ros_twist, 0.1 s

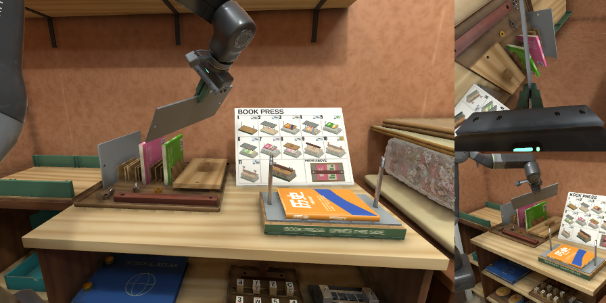R 619 106 1110, 27 69 -68, -3 71 71, 4. Base. Camera 73 -326 1118, 83 51 -24, 52 -85 0

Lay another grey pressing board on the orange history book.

twist: {linear: {x: -0.004, y: -0.266, z: -0.036}, angular: {x: 0.50, y: -0.12, z: -0.50}}
gripper: {position: 0.000}
cmd_vel: {linear: {x: 0.000, y: 0.000}, angular: {z: 0.00}}
